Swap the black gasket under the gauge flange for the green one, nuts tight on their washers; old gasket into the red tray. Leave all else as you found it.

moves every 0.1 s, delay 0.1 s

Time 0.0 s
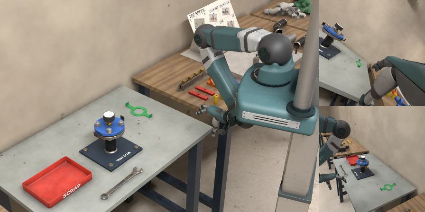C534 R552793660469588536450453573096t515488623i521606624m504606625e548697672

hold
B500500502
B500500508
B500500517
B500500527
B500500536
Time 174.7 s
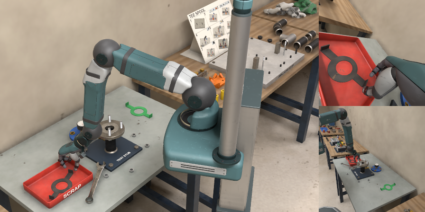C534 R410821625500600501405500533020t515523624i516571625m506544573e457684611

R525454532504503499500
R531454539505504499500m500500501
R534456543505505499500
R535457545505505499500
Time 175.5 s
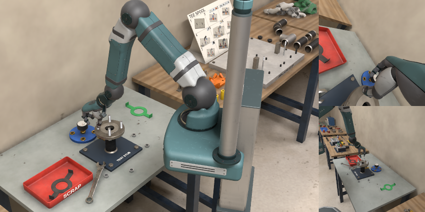C534 R435787657504599515411497545020t515522624i516571625m506544574e481653621

R545493557507507496500
R545498558507507496500
R545501559507507496500
R545505558507507496500
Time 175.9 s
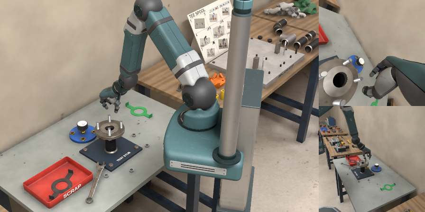C534 R452784679510597523415496553020t515522624i516571625m506544574e492651630

R544514556506506495500
R543523554506505495500
R540534551505505495500
R537542547505504495500
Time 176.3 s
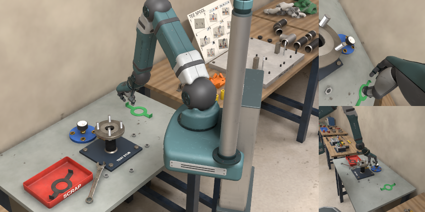C534 R470790701519594529420497560020t515522624i516571625m506544574e500657642

R535547544505504495500
R533549542505503496500
R531548539504503496500
R528544535503502496500
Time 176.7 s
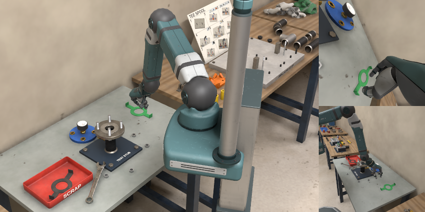C534 R484809719526591533423499564020t515522624i516571625m506544574e505674656

R522534527503502497500
R515523519502501498500
R507512509
R503505503501500499500
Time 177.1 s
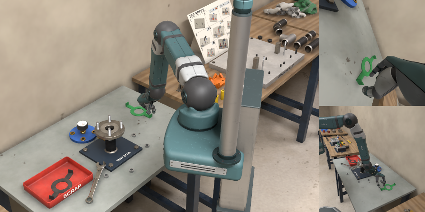C534 R492821729530589535424500565020t515522624i516571625m506544574e509690663

hold
hold
hold
R500506499
R500512498
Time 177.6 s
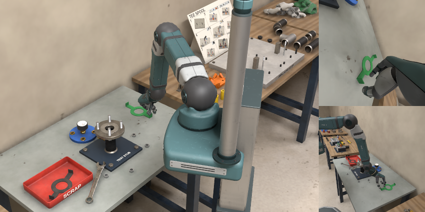C534 R492822729531588536424500565020t515522624i516571625m506544574e510691663

R500516498
R499515499
R499510499
hold
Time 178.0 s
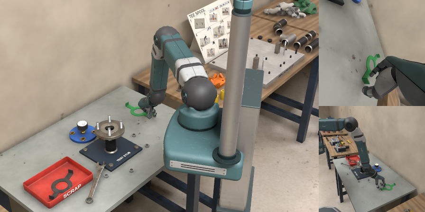C534 R492827729531588536424500565020t515522624i516571625m506544574e509696664

R500500500
Ri499500500
Rt500504500i500496500
hold
Ri500496500
Rt500503500i500496500
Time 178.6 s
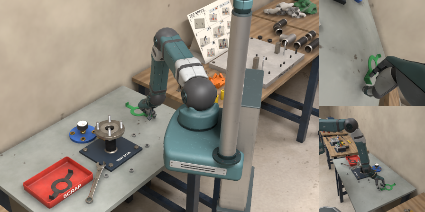C534 R492828728531588536424500565016t515525624i516569625m506544574e509697664

Ri500496500
Rt500503500i500495500
Rt500503500i500495500
Ri500495500
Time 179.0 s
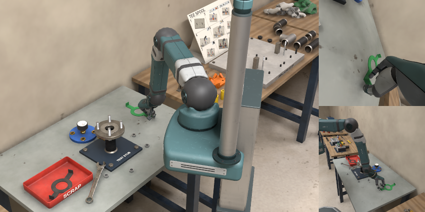C534 R492828728531588536424500565011t516528624i516565625m506544574e509697664

Rt499503500i500495500
Rt499498500i500495500
Ri501495500
Ri501494500
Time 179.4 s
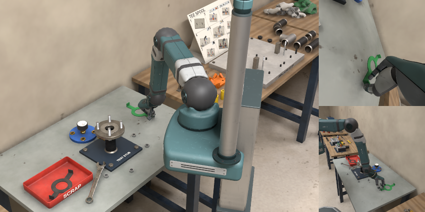C534 R492828728531588536424500565006t515530624i516559626m506544574e509697664

Ri501494500
Ri500494499
R500501500t501505500m500500499
Rt501506499i501496498m500500497
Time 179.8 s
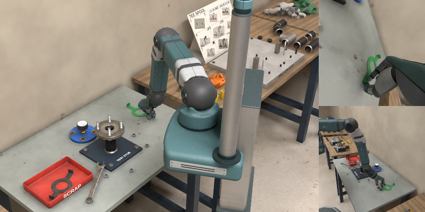C534 R492828728531588536424500565006t515527624i516553626m506544574e509697664

hold
R498500498497503503500m500500497
R496499497494508506500t500502500m500500497
R494499495491511509500m500500497
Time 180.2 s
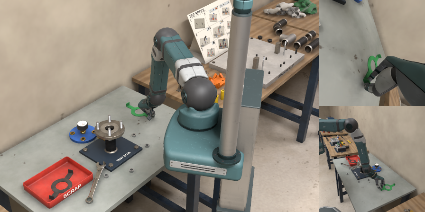C534 R492828728530589534425500566000t516532623i517549624m506544571e509697664

R493499495490513510500
R491499495491514511500
R491499495492514511500
R492499495493513510500t500501500
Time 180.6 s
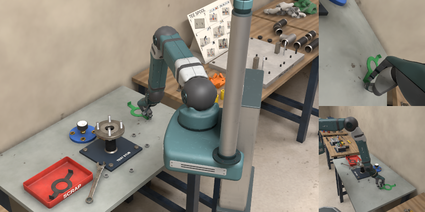C534 R489828726522596518438499578000t515533624i517550624m506544569e509695664

R493499496494511508500i500499500
R496500497
R498500499499502502500
Rt500502500i500498500
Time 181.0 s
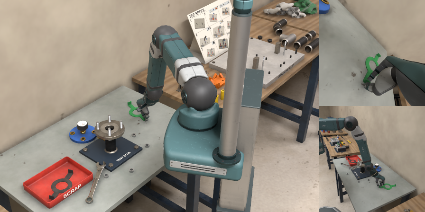C534 R486828724513599508450500587000t515533624i517550624m506544568e508695663

hold
R500500500500500500500t500503499i500497499
Rt501505498i501495498m500500498
R500499500t501506498i501494498m500500497
R500491499t500507498i501494498
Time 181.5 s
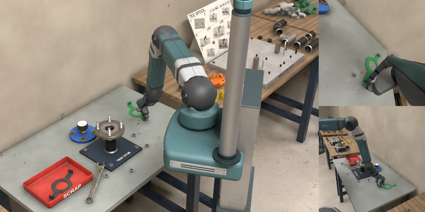C534 R486828724512599507451500587000t515534624i517549624m506544568e508695663

R500480498m500500497
R498467492500499500500
R496458484500498500500i501494498m500501498
R493449475500497500500i501493497
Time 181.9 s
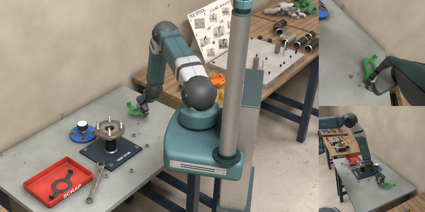C534 R486821722512599508451500587000t515535623i517548625m506544564e508687662

R491444469500496500500t502508498i502490496m500501499
R490443464499495500500t502510497i502489495
R489446461499495500500t502512497i502487495
R487453454499493500500t502514496i502486494
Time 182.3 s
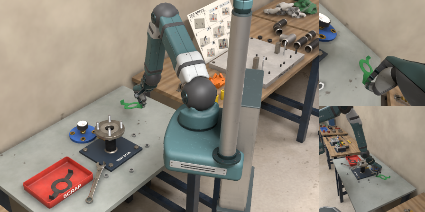C534 R482799711512599509446499584000t515535623i517548625m506545563e507665652

R484463446499492500500t502515495i502484493
R482478439499490500500t503514495i500484492
R481489435499489500500t505517495i501482491
R481495433499487500500
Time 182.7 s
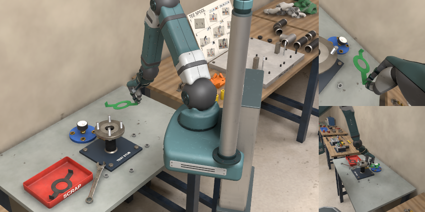C534 R477784690511599510437499578000t513536623i518547624m506545563e506649638

R480495434499486500500
R481494437499486500500
R482493442499487500500
R486494455499489500500
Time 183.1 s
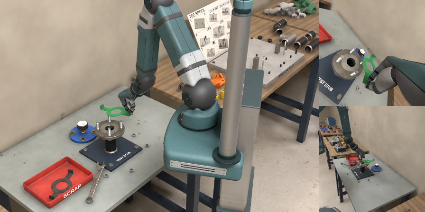C534 R469781664510599512424500565000t514536624i517547624m506545563e501643627

R490496469500492500500t505519493
R494498484
Rt505513496i502488495m500500499
R498500498t505508498i501492497
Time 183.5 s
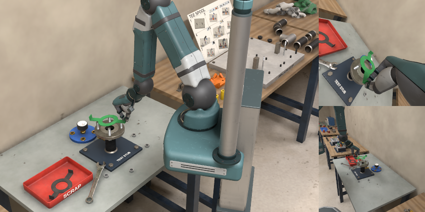C534 R466779651508599513417500556000t514536624i517547624m506545563e498640620

hold
R499500499500500500500
hold
hold
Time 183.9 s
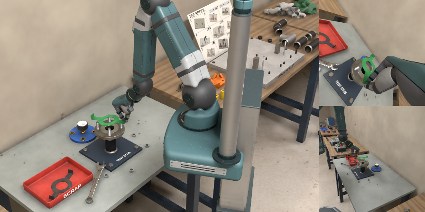C534 R465779650508599512417500556000t515535625i517548624m506545562e498640620

hold
R499500507500501500500
R498500513500502500500
R499500511500502500500
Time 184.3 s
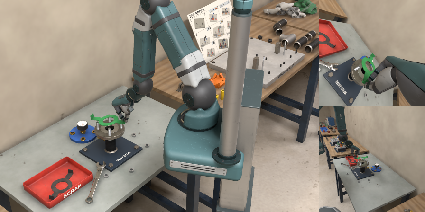C534 R465779651508599512417500556000t515535625i517548624m506545562e498640620

hold
hold
hold
hold
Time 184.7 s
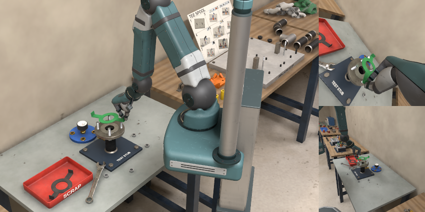C534 R465779654508599512418500558000t515535625i517548624m506545562e499640621

R501505500
R501511500
R500513500
R499513501
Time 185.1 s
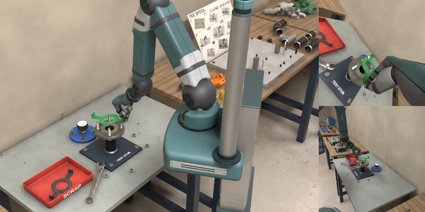C534 R465781654508599512418500558000t515535625i517548624m506545562e497642623

R499513500
R500515500
R500516500
R501518499
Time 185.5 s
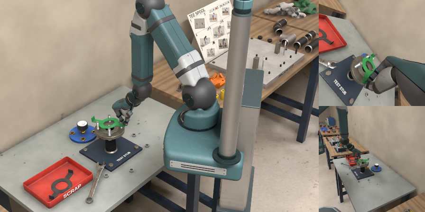C534 R465787654508599512418500558000t515535625i517548624m506545562e493647626

R502518499
R502516499
R502509499
R501503500
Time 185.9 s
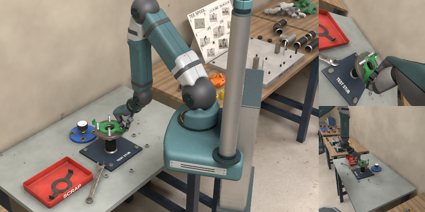C534 R465794654509599512418500558000t515535625i517547624m506545562e489653631

Rt504510497i501493497
R500500500
Rt503508498i501495498
Rt501503499i500499500
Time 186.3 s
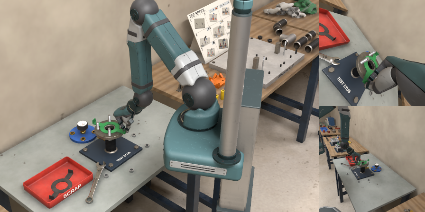C534 R466795654508599512418500558000t515534625i517546624m506545562e489654631

Rt500499500i500502501
Rt500498500i499504502
Rt500496500i499505502
Rt500490499i497519500m500499505
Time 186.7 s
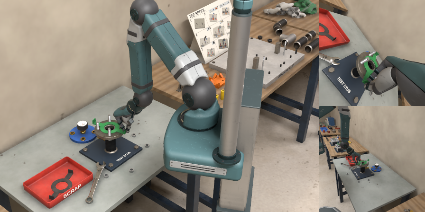C534 R466795654508599512418500558000t515532625i517549625m506545562e489654631

Rt500493499i498518501m500498507
Rt500499500i499511500m500499506
Rt500504500
Rm500500502
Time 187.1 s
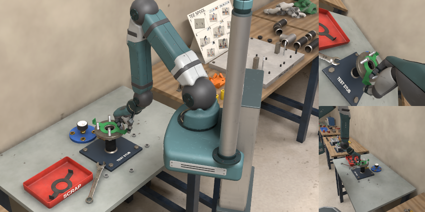C534 R466795654508599512418500558013t515526624i515565626m506543569e489654631

R500498500m500500502
R500490500m500500502
R500482500m500500502
R500476500m500500502
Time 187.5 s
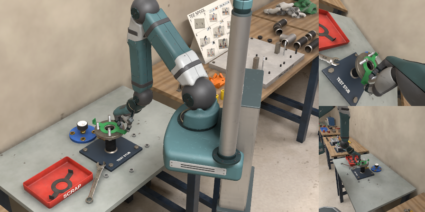C534 R465792654508599512418500558009t515529624i515564626m506543570e490653631

R500477499m500500502
R500485500m500500502
Rm500500502
hold
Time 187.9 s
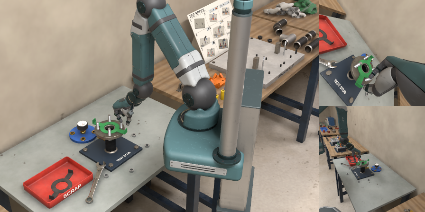C534 R465785653508599512418500558009t515529624i515564626m506543573e495645625

R500500500
hold
Rt500496501i500506501m500500505
Rt500484502i500519502m499504521
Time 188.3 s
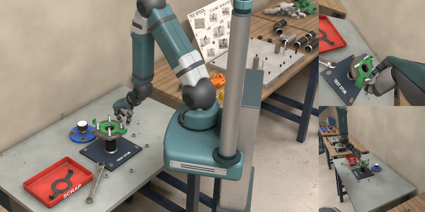C534 R465785653508599512418500558009t515529624i515564626m506543574e495645625

Rt500469501i501532500m497526543
Rt500464498i502532498m497548545
Rt500472496i506524496m499558530
Rt500484497m500536512
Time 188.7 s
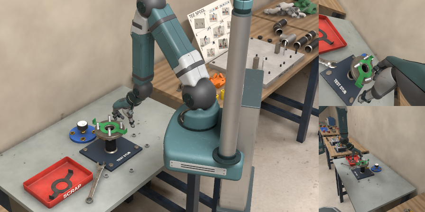C534 R465785654508599512418500558072t515498625i517598626m503574621e495645625

Rm501521501
Rm500509500
Ri500501500m500506499
hold
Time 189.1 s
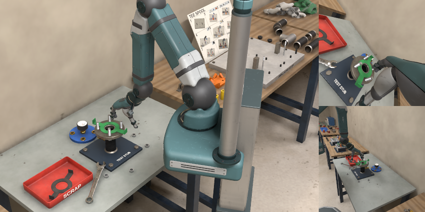C534 R465785654508599512418500558096t515487623i521605624m504605626e495645625

hold
hold
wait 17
R492501507499501501500t500505501i500497501m500498500
R481501514t500516502i500483502m500488500
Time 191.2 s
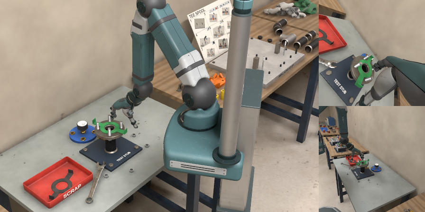C534 R465785654508599512418500558096t515488623i521606624m504606625e495645625

R466501525498502502500t500516501i500484501
R455501534497503502500t500513500i500487500m500488500
R447500540497504503500t500499500i500502500m500499500
R443500543497504503500t500506500i500497500m500495500
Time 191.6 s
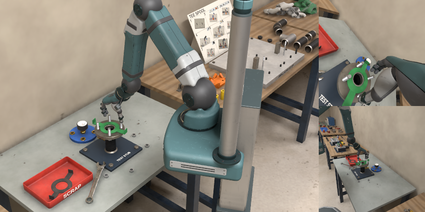C534 R451785665506599508420500561071t515504624i521589625m504593625e492648627

R442500543497505503500t500502500i500497500m500495500
R442503543496505503500i500497500m500495500
R446516540497505503500t500501500m500499500
R452531535498504503500t500509500i500495500m500497500
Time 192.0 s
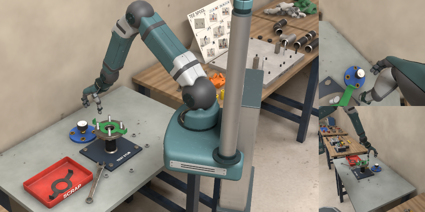C534 R427786682503600502424501566067t515506624i521588626m504589625e485657631

R466547525499503503500t501516499i500490499m500495499
R479554516t501519498i500488499m500494499
R491548507500501501500t500493500i500503500m500501500
R496534503
